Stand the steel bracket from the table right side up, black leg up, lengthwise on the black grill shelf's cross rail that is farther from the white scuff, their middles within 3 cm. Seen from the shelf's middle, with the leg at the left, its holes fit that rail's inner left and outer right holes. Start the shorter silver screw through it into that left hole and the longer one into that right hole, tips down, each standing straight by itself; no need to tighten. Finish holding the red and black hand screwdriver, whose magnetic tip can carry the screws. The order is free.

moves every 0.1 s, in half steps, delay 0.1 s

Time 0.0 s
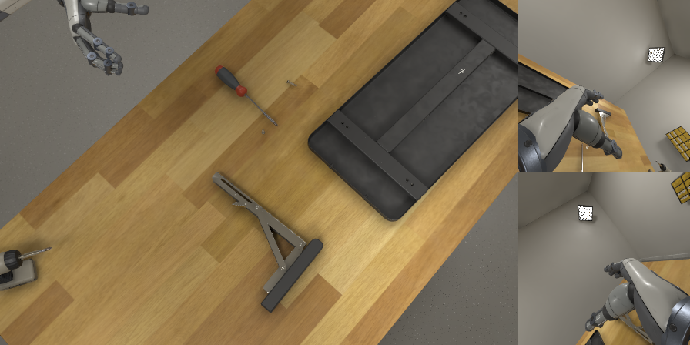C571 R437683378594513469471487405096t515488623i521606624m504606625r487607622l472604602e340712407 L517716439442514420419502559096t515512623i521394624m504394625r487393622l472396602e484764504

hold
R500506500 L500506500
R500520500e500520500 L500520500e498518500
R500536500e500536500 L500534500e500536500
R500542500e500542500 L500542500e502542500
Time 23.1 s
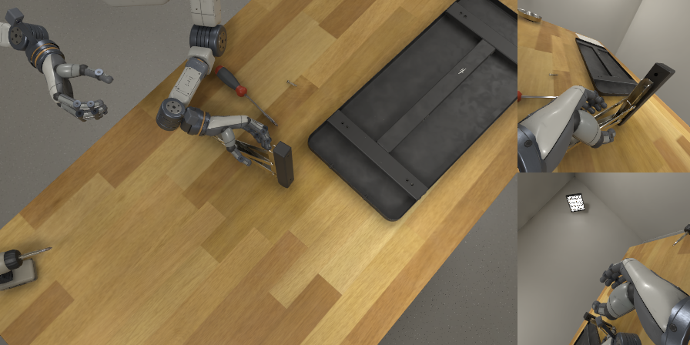C571 R415718369598500481481500402040t515519624i521574625m504575626r488575622l472577609e316741430 L489785363556551435424502435043t516479624i521422625m504420625r488419621l473417609e458778439

Lt499504500i500501500m500501500r500501500l500502500
Lt499501501i500504500m500504500r500505500l500506500
Lt500497501i500504500m500505500
Li500504500m500505500r500505500l499506500
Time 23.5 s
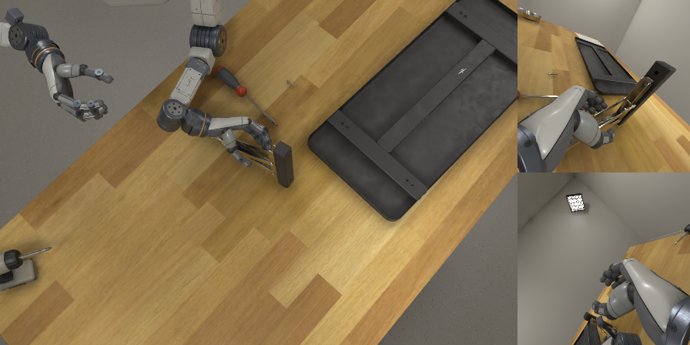C571 R415718369598500481481500402040t515519624i521574625m504575626r488575622l472577609e316741430 L489785362556551435424502436043t515481624i521424625m504422625r488420621l473420609e458778439

Lt500497500i500504500m500504500r500504500l499505500
Lt500496500m500504500r500504500l500505500
Lt500496500i500504500m500504500r500504500l500506500
Lt500496500i500504500m500504500r500504500l500505500
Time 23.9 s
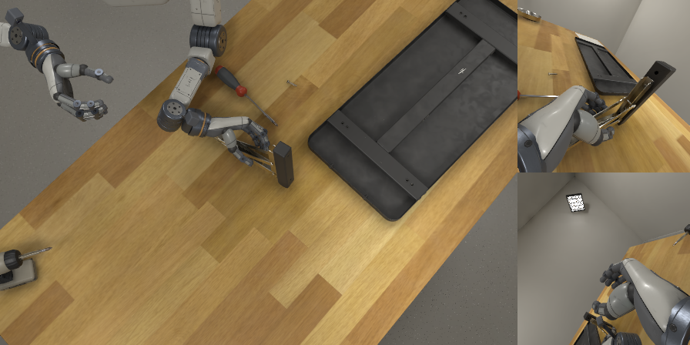C571 R415718369598500481481500402040t515519624i521574625m504575626r488575622l472577609e316741430 L489785362556551435423502436031t515475624i521430625m504429625r488427621l473428609e458778439

Lt500496500i500499500m500504500r500504500l500505500
Lt500496500m500504500r500504500l500505500
Lt500496500m500504500r500504500l500505500
Lt500501500m500504500r500504500l500505500
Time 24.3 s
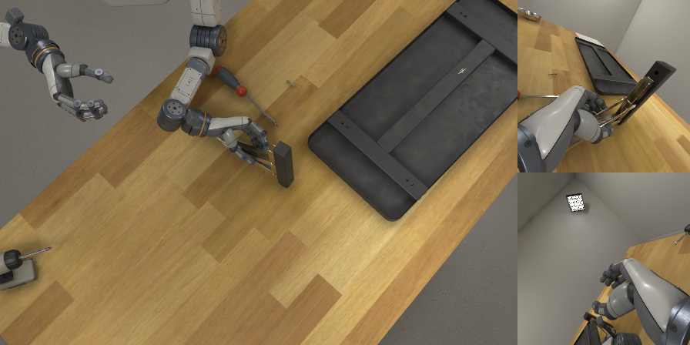C571 R415718369598500481481500402040t515519624i521574625m504575626r488575622l472577609e316741430 L489785362556551435423502436025t515472624i521430625m504434625r488431621l472433609e458778439

Lm500504500r500504500l500505500
Lm500504500r500504500l500505500
Lm500504500r500504500l500505500
Lm500504500r500504500l500505500
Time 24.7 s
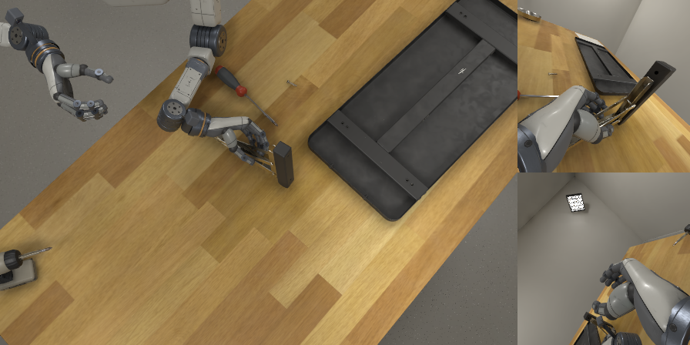C571 R415718369598500481481500402040t515519624i521574625m504575626r488575622l472577609e316741430 L489785362556551435423502436023t515473624i521430625m504439625r488437621l472440609e458778439

Lm500505500r500499500l500505500
Lm500505500r500499500l500505500
Lm500505500l500499500
Lm500505500
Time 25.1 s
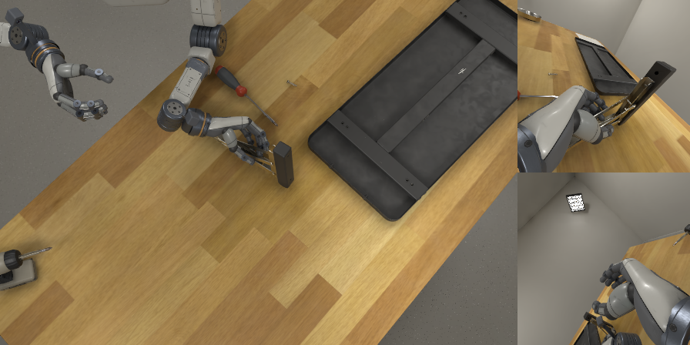C571 R415718369598500481481500402040t515519624i521574625m504575626r488575622l472577609e316741430 L489785362556551435423502436021t515473625i521430625m504444625r488437621l472444610e458778440

Lt501490498i500504500m500502499r500501500l501496500
L500500500t503473491i500513497m500505497r500503499
Lt503467487i499516496m501507496r500504499
Li499515495m501507496l500501499
